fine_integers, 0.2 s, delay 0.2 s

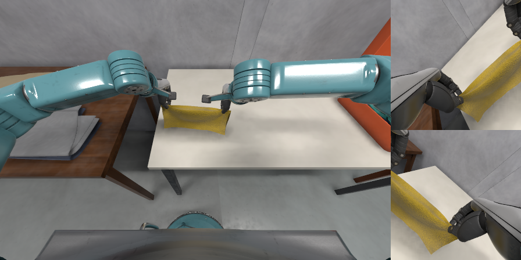R 511 -106 147, 4 0 -100, 99 -11 4, 0, tips 18 43 123, 22 58 125, 5 55 124. L 536 110 147, 3 -1 -100, -99 11 -3, 1, tips 17 -42 122, 21 -59 125, 3 -57 124. Base. Head 0 54. Camera 174 0 492, 58 0 -81, 0 -100 0
51083,-10637,14722,23233,20707,424,0,1814,4252,12261,2163,5846,12534,476,5450,12397,53573,10977,14718,-20780,23273,-416,127,1661,-4160,12240,2116,-5892,12535,336,-5683,12443,0,0,0,13,9508

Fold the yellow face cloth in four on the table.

49416,-10672,14517,23851,20065,332,0,2131,7674,10194,1903,2972,11035,488,4316,11814,53118,10821,14536,-20108,23858,-421,0,2108,-7596,10193,1914,-3128,11149,463,-4416,11757,0,-27,0,-10,9500
